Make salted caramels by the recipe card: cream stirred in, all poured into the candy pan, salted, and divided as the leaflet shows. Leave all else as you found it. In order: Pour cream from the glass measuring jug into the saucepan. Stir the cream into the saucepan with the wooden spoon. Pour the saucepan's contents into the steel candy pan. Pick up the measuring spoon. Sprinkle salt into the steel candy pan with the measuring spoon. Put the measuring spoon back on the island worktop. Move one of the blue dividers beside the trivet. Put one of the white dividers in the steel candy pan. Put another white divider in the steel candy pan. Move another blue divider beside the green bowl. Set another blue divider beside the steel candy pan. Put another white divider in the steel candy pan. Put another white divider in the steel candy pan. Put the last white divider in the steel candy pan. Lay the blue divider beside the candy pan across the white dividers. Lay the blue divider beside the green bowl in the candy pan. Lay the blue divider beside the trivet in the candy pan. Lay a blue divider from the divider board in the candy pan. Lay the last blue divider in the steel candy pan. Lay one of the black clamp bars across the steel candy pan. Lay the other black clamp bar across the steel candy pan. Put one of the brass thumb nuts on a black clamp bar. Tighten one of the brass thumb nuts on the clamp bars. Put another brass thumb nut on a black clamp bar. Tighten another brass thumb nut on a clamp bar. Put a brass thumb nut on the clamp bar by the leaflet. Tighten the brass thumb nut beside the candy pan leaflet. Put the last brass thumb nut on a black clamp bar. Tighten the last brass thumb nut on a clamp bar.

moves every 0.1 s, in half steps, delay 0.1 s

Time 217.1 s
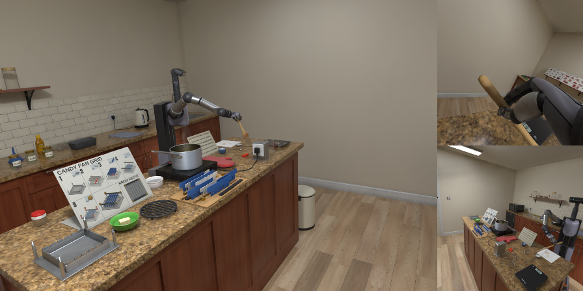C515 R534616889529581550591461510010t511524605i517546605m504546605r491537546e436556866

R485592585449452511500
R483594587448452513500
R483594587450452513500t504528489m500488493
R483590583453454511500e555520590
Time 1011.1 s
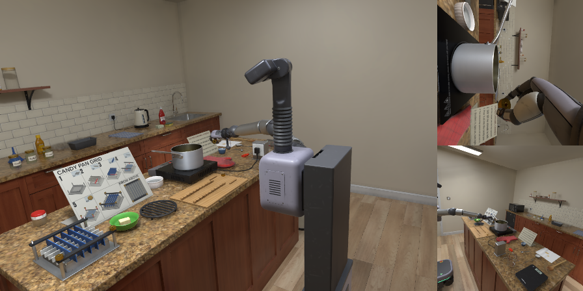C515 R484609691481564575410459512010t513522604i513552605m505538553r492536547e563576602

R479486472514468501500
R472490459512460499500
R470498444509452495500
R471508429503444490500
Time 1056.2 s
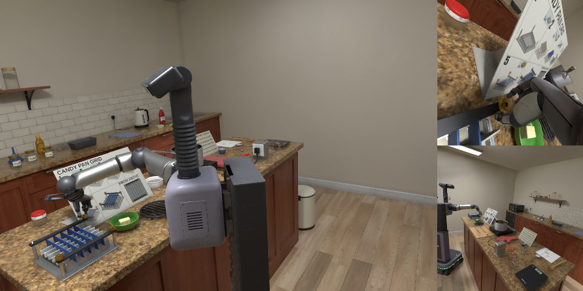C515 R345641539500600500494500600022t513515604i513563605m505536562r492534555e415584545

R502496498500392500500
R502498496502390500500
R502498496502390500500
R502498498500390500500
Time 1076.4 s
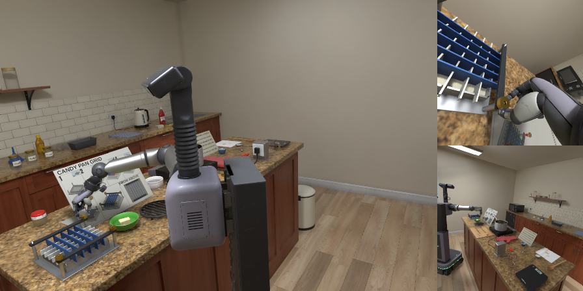C515 R345641539501600500406501465009t511525604i513554605m505538553r492535547e439587560

R502496496500576502500
R500496496500576502500
R500496496500576500500t505517494
R500496496500578500500e471492489
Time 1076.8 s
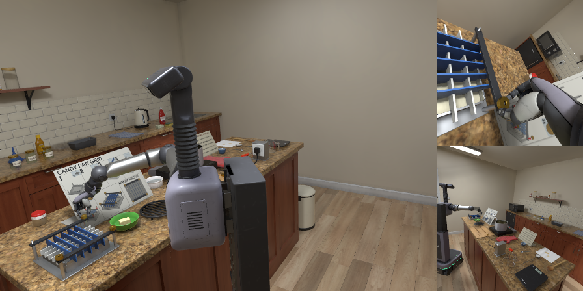C515 R346641539500600500401500512009t511524604i513554605m505538553r492536547e440587561

R500496496500578500500
R501498494500578500500
R498496496502576500500
R498496496502576500500
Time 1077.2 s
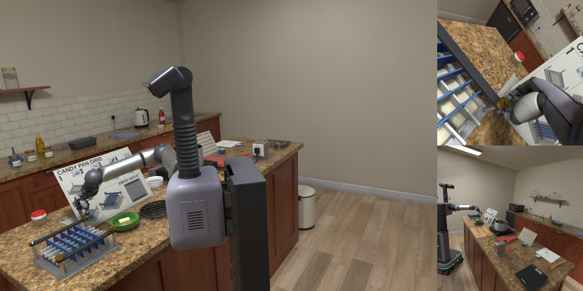C515 R346641539500600499418500557009t512524604i513554605m505538553r492536547e435585558

R498496496502576500500
R498496496500578500500
R498496496500578500500
R498496496500578498500t506519494i503483494e442492456
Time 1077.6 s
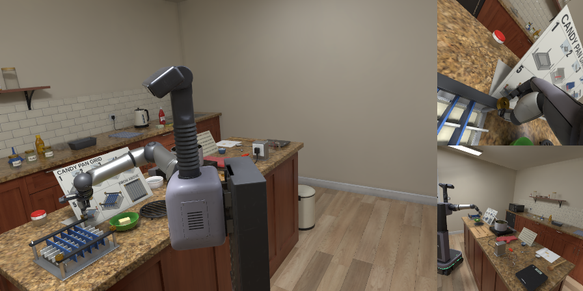C515 R346641539499600500453500588010t511523604i513553605m505538553r492536547e425581553

R496496496500576498500
R496498496500574500500
R496498496500556500500
hold
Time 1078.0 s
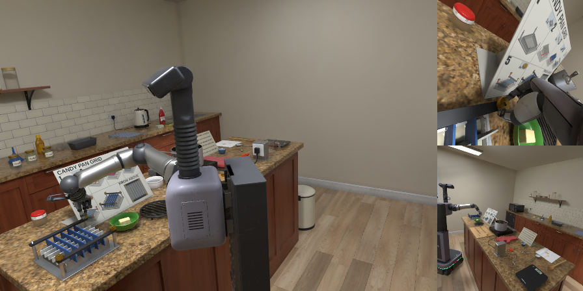C515 R346641539499600500498500600010t511523604i513553605m505538553r492536547e416580545

hold
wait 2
R498500498
hold
Rt508520493i503484494
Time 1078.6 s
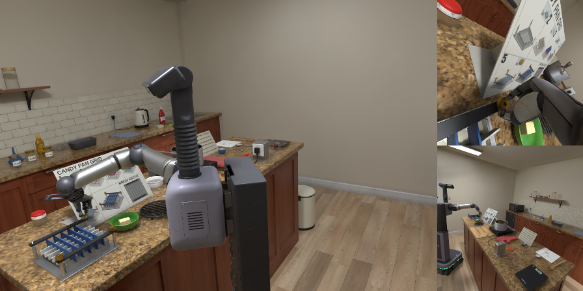C515 R346641539500600500506500600010t511523604i513553605m505538553r492536547e414580543

hold
Rt507517495i502485495
Rt503508498i501493498
Rt499500500i500501500
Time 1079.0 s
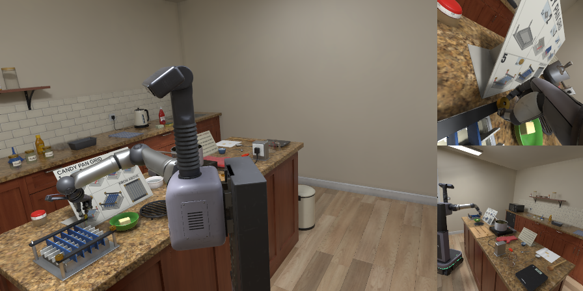C515 R346641539500600500506500600010t512523604i513553605m505538553r492536547e414580543

Rt499498500i500502500
Rt500497500i500502500
Rt501497500i500503500
Rt501493500i500507500m500499503r500499503
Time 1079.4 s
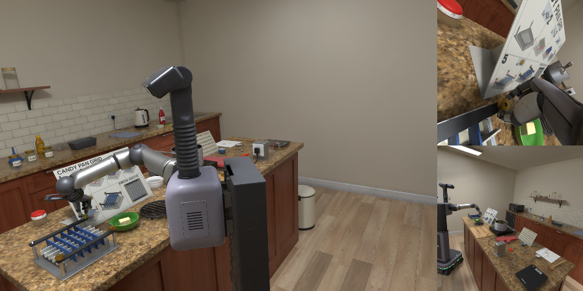C515 R346641539500600500506500600015t510520604i513556605m505538553r492536547e414580543

Rt502495500m500500505r500498505
Rt501497500m500500505r500498505
Rt501500500m500500505r500499505
Rm500499504
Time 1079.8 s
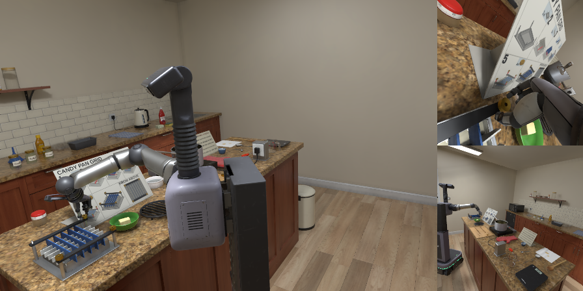C515 R346641539500600500506500600022t512515604i513563605m505538558r492534552e413580543

R502496498500474500500m500499504r500500503
R500494498500436500500
R500494498500406500500
R502496498500392500500
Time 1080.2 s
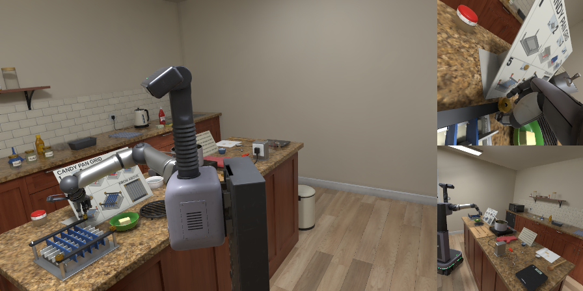C515 R345641539500600500482500598022t512515604i513563605m505536562r492533555e416580545

R502498496500390502500e578524559
R502498496500390502500
R502498498502390502500
R500498498502390502500
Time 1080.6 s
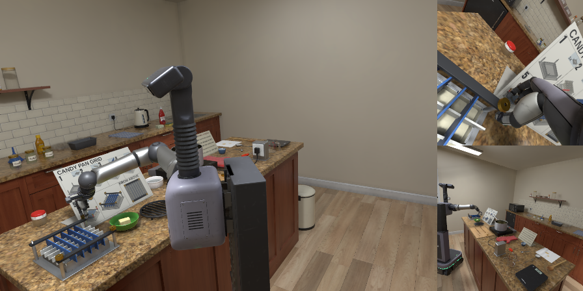C515 R345641539500600499424501565022t512516604i513563605m505536562r492533556e429583556

R502498498500390500500
R500498498500390500500
R500498500500390500500
R500498500500392502500
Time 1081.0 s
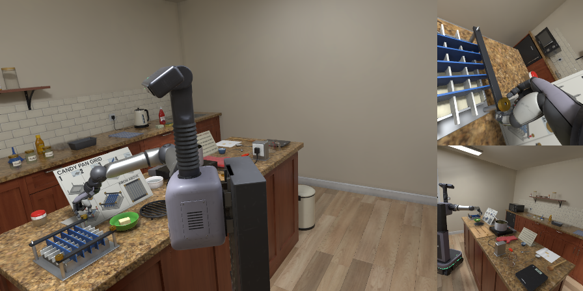C515 R346641539501600500400501502022t512516604i513563605m505536562r492533556e439587561

R500498500500392502500
R500498500500392502500
R498496498500390502500
R498496496500388502500e423504464
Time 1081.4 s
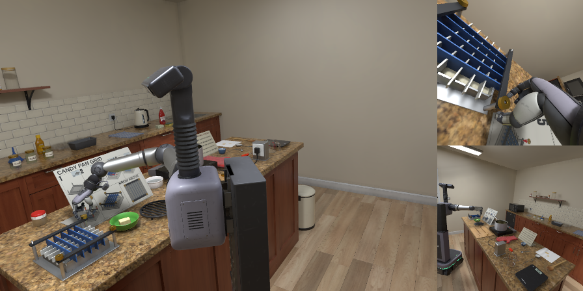C515 R346641540501600500420501440022t512516604i513563605m505536562r492533556e437586560

R499496494500388502500
R501498494498388500500
R501498494498412502500
R501498494500450502500
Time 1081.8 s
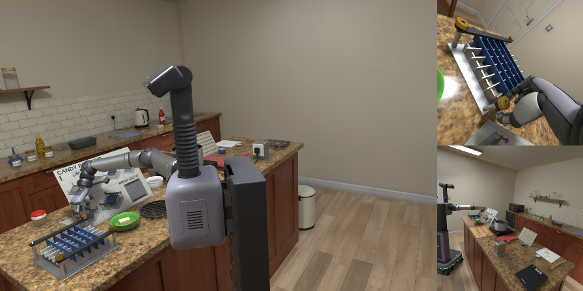C515 R345641539500600500477500403022t512516604i513563605m505536562r492533556e422587551

hold
R504498500502496500500
hold
R502498498
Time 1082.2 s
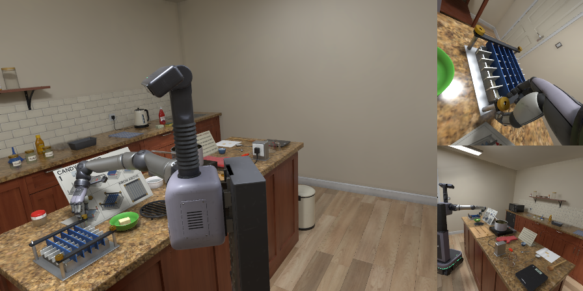C515 R345641539499600500491500400022t512516604i513563605m505536562r492533556e416588546

hold
hold
hold
Rt501503500i500496500
Rt501505500i500495500
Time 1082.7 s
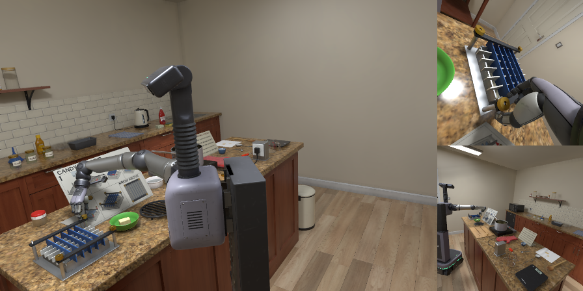C515 R345641539500600500491500400021t512516604i513563605m505536562r492533556e416588546

Rt500505500i500495500
Rt500504500i500495500
Rt500504500i500495500
Rt500504500i500494500
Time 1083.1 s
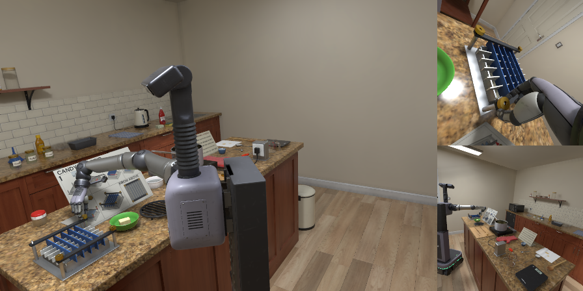C515 R345641539500600500491500400013t513521604i513557606m505536562r492533556e416588546

Rt500504500i500500499
Rt500504499i501494498r500500499
Rt501510497i502488496m500500498r500500498
Rt502515495i503482494m500500497r500500497
Ri503482494
Rt502515495i503482494m500500497r500500498
R504496498500502500500t501516495r500500498
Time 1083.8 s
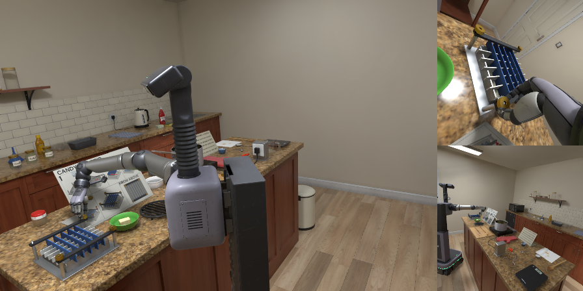C515 R345641539500600500491500400009t513524604i513555605m505536560r492534553e416588546

R504498500500524500500i502482494m500500497r500500498
R504498500500550500500t502516495r500500498
R504498500500568500500m500500497r500500498
R504496500500576500500
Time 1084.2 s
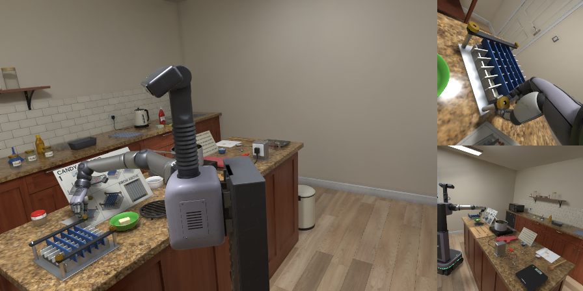C515 R345641539500600500478500402009t512524604i513554605m506537557r492534551e419587549

R502496498498578500500m500500498r500501498
R502496498498578502500
R502498498500578502500
R502498498500576502500t504516495m500501499r500501499
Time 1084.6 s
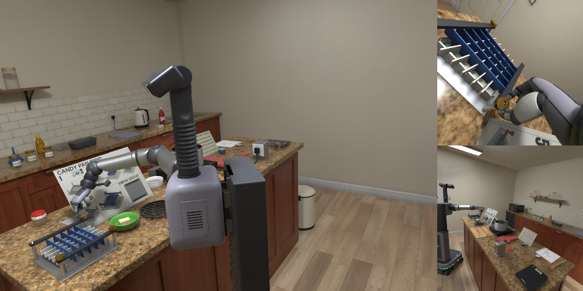C515 R345641539500600500436500423009t512524604i513554605m506537554r492534548e431586557

R502496498500576500500
R502496498498576500500e533510514
R502496496498576502500
R502496496500578502500t503515496i502485495r500501499
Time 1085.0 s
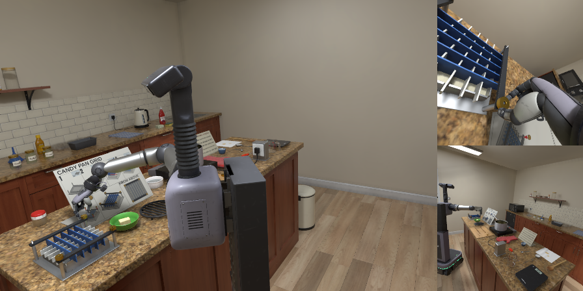C515 R345641539501600500408501461009t512524604i513554605m506538553r492535547e439586560

R500498496500578502500t505517495i503483494
R500496496500578500500
R500498498500578500500
R500498498500578500500
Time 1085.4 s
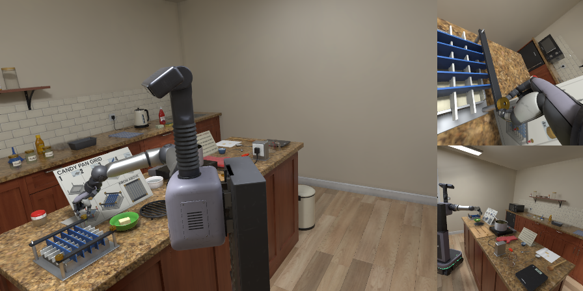C515 R345641539500600500400500507010t510524604i514553605m506538553r492536546e440587561

R500498498500578500500
R500498498500576500500t509517494i501484494
R500498498500562502500
R502496498500544502500t512518494
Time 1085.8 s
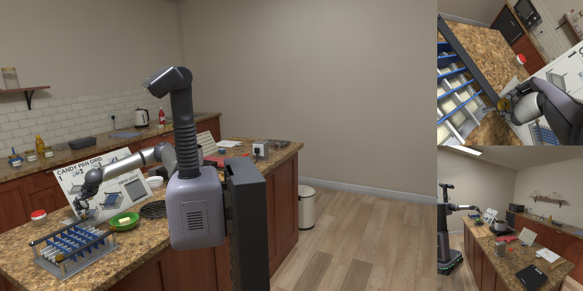C515 R345641539500600500415500552009t508524604i515553605m506538553r492536546e434583558

R502496498500532500500e481498490
R502498498500492500500
Rt513518495i501486495
R502498498
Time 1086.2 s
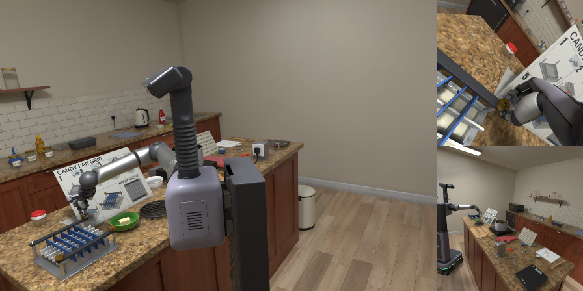C515 R345641539500600500426500567009t508523604i514552605m506538553r492536546e431582556

hold
hold
Rt512518494
hold
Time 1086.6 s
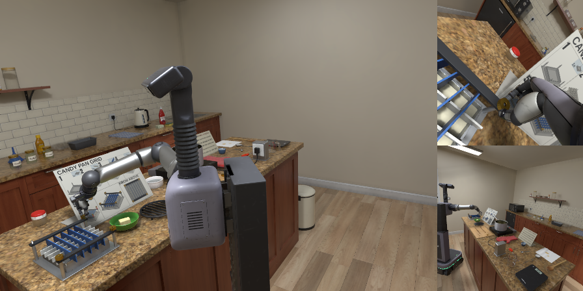C515 R345641539499600500421500562009t510523604i513553605m506538553r492536546e432583557

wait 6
R500498498500504500500
R500498498500516500500
R500498498500528500500
R500498498502536500500
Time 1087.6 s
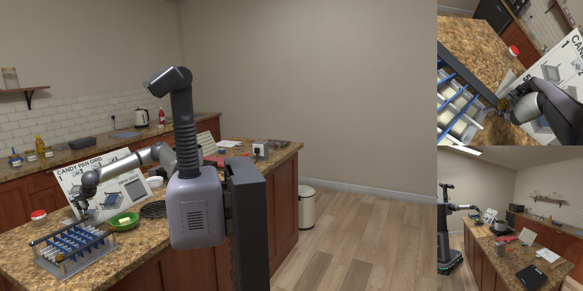C515 R345641539499600499425500566010t510523604i513552605m506538553r492536546e432583557

R502498498502540500500
R502498498500540500500
R502498498500540500500
R502498496500540500500
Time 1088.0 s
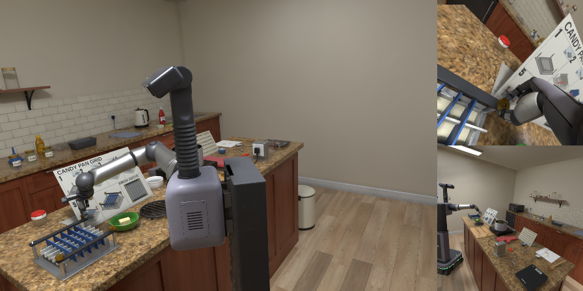C515 R345641539499600500442500581010t510523604i513553605m506538553r492536546e427581554

R502498496500540500500
R502498496500528500500
hold
hold
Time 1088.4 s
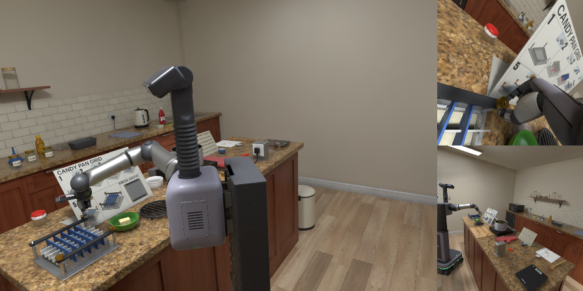C515 R346641539499600500460500592008t511524604i513552605m506538553r492536546e423579551

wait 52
R498500498500500500500
hold
hold
hold
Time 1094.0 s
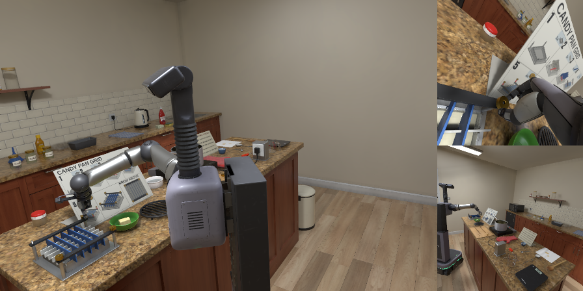C515 R347641540500600500461500592008t512524604i513552605m506538553r492536546e422579550

Rt508513496i501490497
Rt503504499i501497499
Rt500499500i500501500
Rt500498500i500502500
Rt501497500i500503500
Rt502496500i500504500
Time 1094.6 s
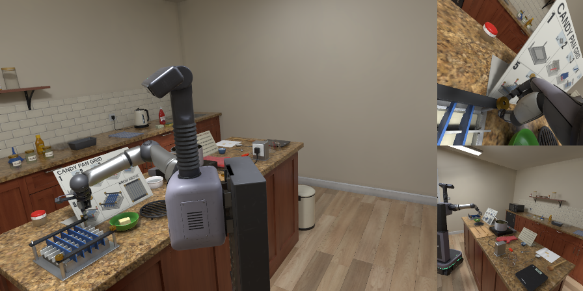C515 R346641539500600500461500592012t510522604i513555605m506538553r492536546e422579550

Rt502493500i500507500m500499504r500499504
Ri500506500m500500505r500497505
Rt501497500m500500505r500498506
Rm500500505r500499505
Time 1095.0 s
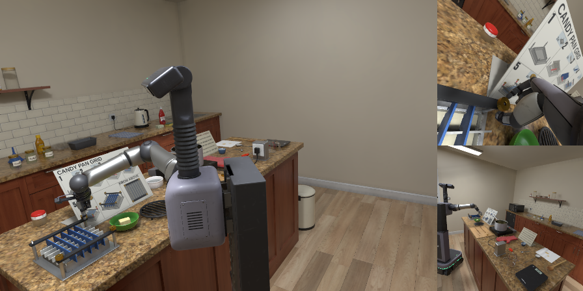C515 R346641539500600500460500592021t512516604i513562605m506537557r492534551e422579550

R502498498500494500500t500500501m500499504
R500498496500468500500r500500502
R498498496500436500500i500501500
R498498496500414500500r500500501
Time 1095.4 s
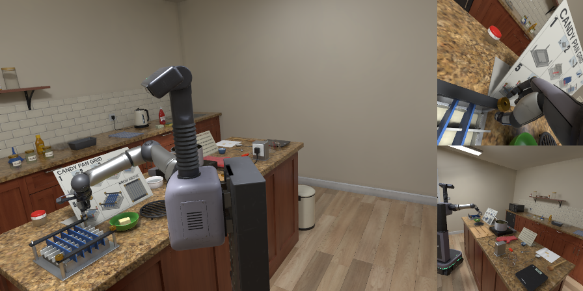C515 R346641539500600500450500587022t512515605i513562605m506536562r492534555e423579551

R500498496502406502500
R500500496502406502500
R500500496500406500500
R498498498500406500500
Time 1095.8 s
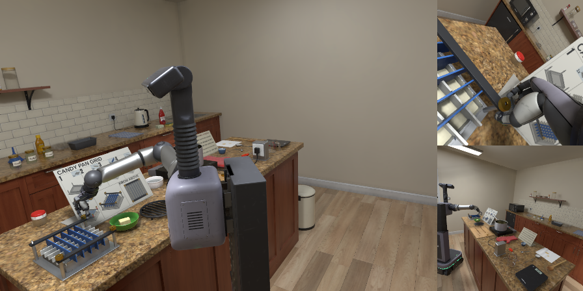C515 R346641539500600500411500546022t512515605i513563605m506536562r492534555e434583558

R496498498500406500500
R496498498500406502500
R496498498502406502500
R496498498502406502500
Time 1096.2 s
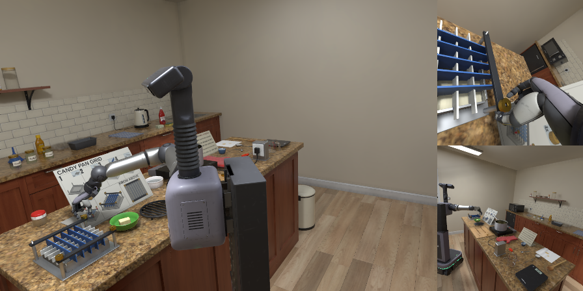C515 R345641539500600500401500489022t512515605i513563605m506536562r492534555e439586560

R496498498502410500500
R496496496500438502500
R499496494500468502500
hold
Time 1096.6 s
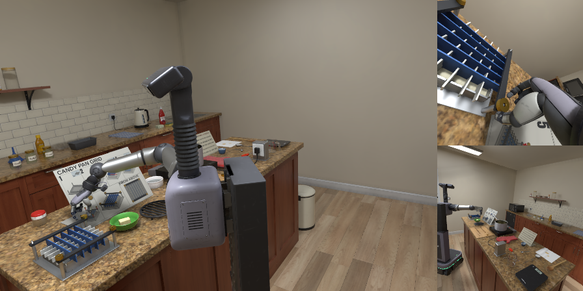C515 R344641539500600500417500445022t512515605i513563605m506536562r492534555e436585559

R502498496500498500500
hold
hold
hold
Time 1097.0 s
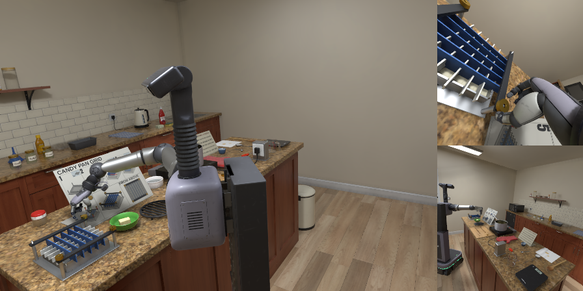C515 R344641538499600500418500443022t512515605i513563605m506536562r492534555e435585559

hold
R502498498t500502500i500499501
Rt500506500i500496501
Ri500495500
Rt500500499i500493500
Rt500499500i500493500
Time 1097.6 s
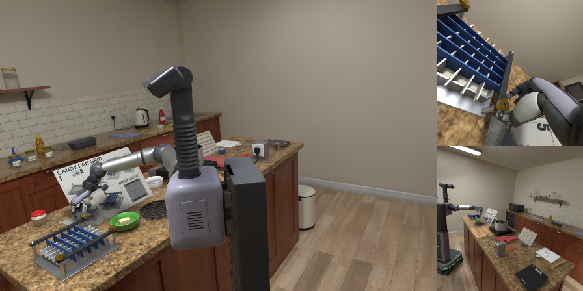C515 R344641538500600500418500443017t512518605i513559606m506536562r492534555e435585559

Ri500494500
Ri500493500
Ri501493500
Ri501493500
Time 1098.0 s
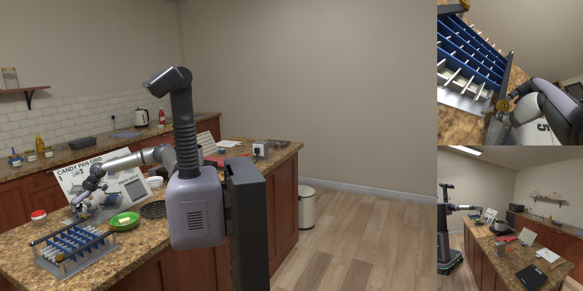C515 R344641538499600500418500443015t512516605i513551606m506536562r492534555e435585559

Rt501507499i501494498
Rt501513497i501489495m500500499r500500498
Rt502519496i503484493m500500497
Rt502519495i503483493r500500497
